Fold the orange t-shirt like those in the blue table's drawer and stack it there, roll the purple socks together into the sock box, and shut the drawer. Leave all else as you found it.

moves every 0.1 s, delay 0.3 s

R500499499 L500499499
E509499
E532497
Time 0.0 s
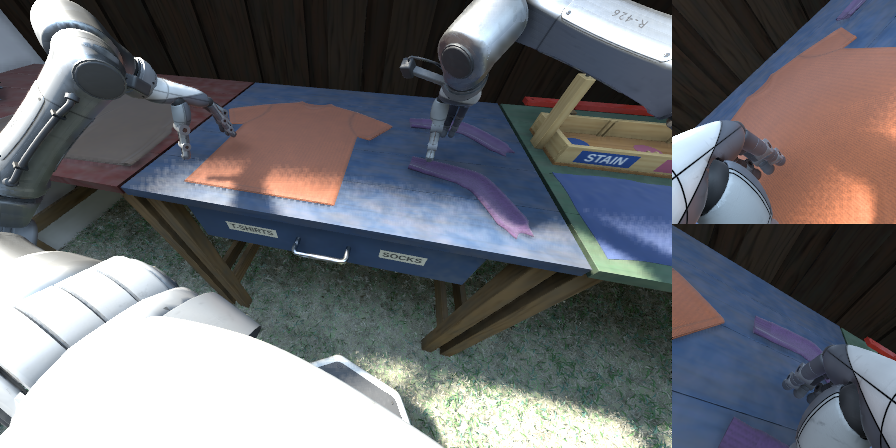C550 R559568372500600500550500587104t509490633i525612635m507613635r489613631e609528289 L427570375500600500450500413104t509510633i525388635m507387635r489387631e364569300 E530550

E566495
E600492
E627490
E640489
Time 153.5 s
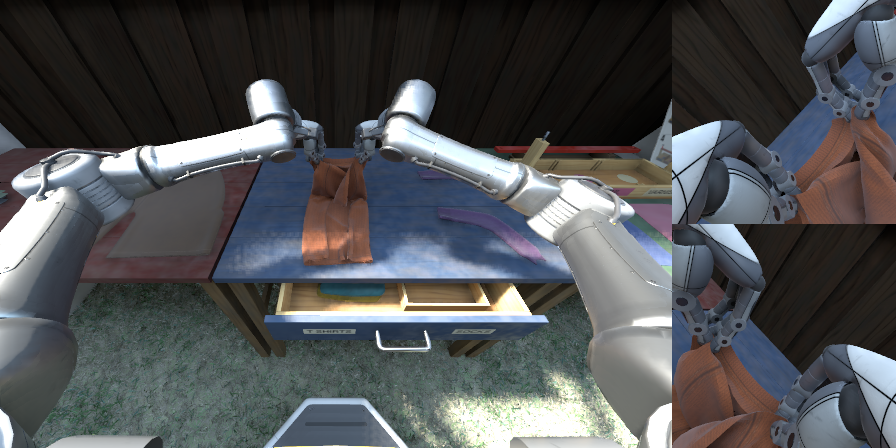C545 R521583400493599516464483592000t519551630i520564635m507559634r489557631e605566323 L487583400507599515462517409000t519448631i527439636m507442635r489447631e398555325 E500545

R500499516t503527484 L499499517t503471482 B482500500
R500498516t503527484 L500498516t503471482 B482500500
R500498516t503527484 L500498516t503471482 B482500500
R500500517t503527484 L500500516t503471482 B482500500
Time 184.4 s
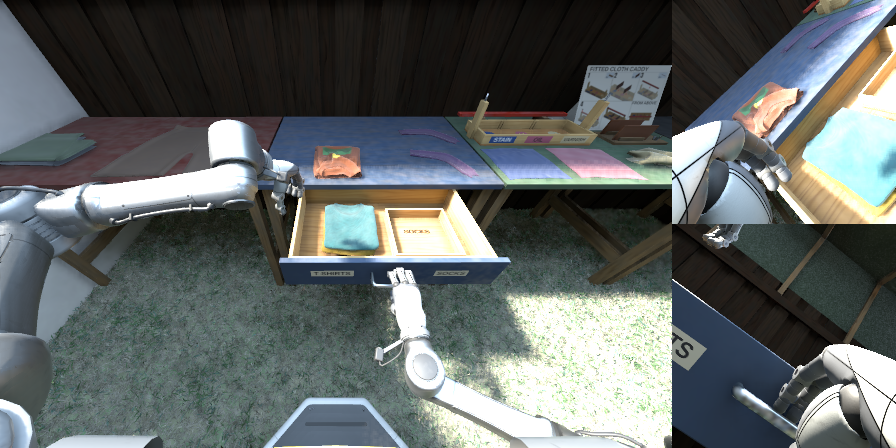C545 R543648336500564577500423564038t514524634i524579635m506578635r489579631e619629238 L471596369501600503465503406059t512487634i525412635m507411635r489411632e379562312 E500545

R500495495t500498500i500501500m500502500r500501500
R500491490e504497498
R500490487
R500490487
R501490488
R501487489t500498500i500502500m500502500r500502500
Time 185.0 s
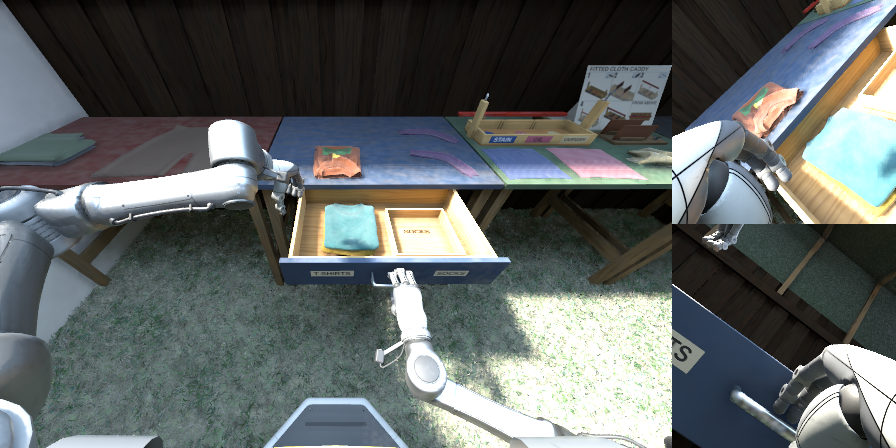C545 R543647334500564577500423564039t514523634i524578635m506578635r489579631e620629237 L471596369501600503465503406059t512487634i525412635m507411635r489411632e379562312 E500545

R503477497499500500500
R505467506498500500500e505496510
R507461510498500500500e506495516
R508461511498500500500e506494519
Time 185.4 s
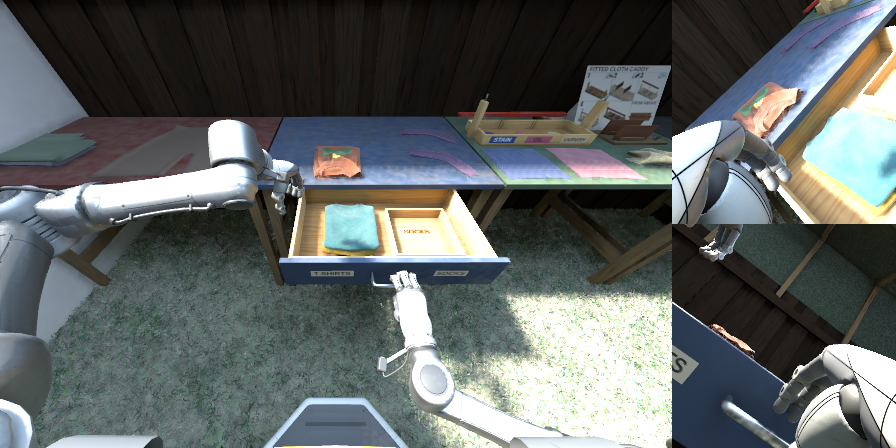C545 R543643329500564577500423564040t514522634i524578635m506579635r489579631e621628234 L471596369501600503465503406059t512487634i525412635m507411635r489411632e379562312 E500545

R512467517496500500500e508491522
R515474523495500500500e510488527
R517477527494501500500e512485529
R518478527494500500500e513482529
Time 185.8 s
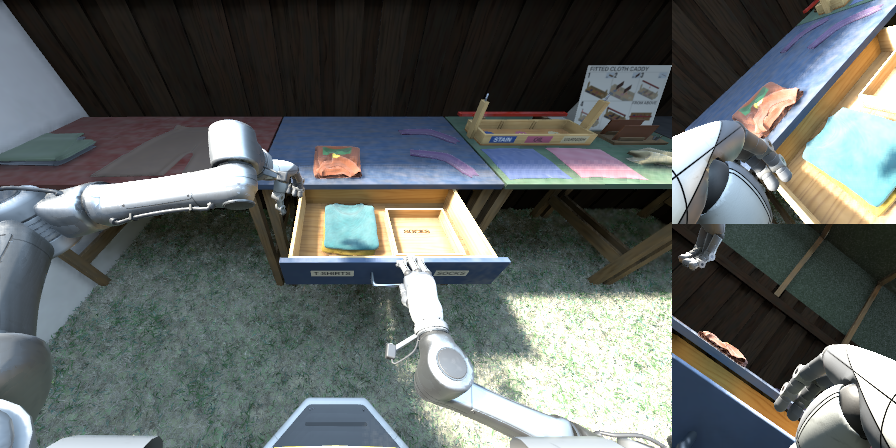C545 R546628332500567574500426567044t514521634i524580635m506581635r489581631e624626239 L471596369501600503465503406059t512487634i525412635m507411635r489411632e379562312 E500545

R518478527494500500500e514479529
R519479526494500499500e516476528
R525480524493499499500e522466521
R531483521492498499500e529457511
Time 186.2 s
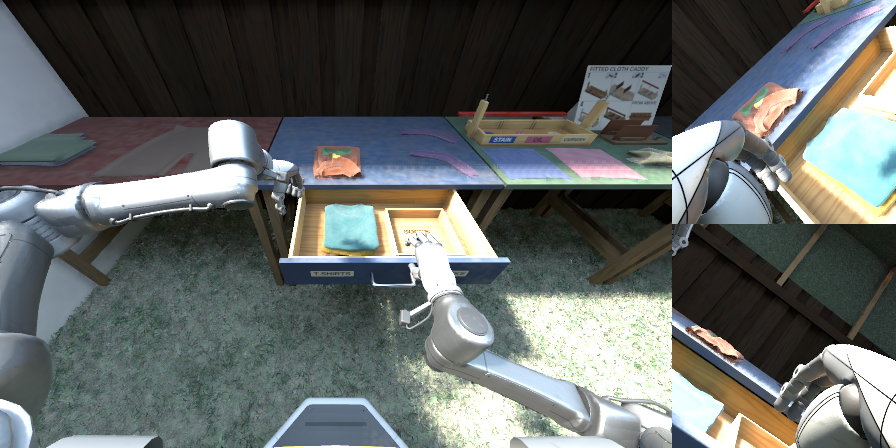C545 R553619343500573568500432573044t514521634i524580635m506581635r489581631e629619250 L471596369501600503465503406059t512487634i525412635m507411635r489411632e379562312 E500545

R535485519491497499500e531451505
R535486518491497499500e528449503
R535486519491497499500e525447502
R534486519491497499500e522447501
